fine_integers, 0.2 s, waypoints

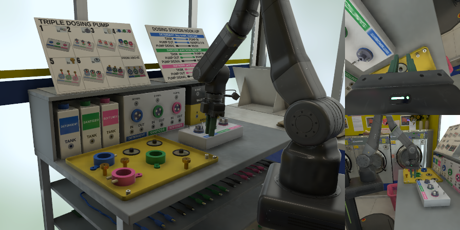R 408 -219 87, 6 4 -100, -67 74 -1, 21. Base. Camera 93 826 418, 40 -88 -24, -91 -42 1
40814,-21943,8716,-11106,28650,289,2069,0,0,0

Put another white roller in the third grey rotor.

40301,-17548,6889,-11335,28861,233,2069,-8,-8,0
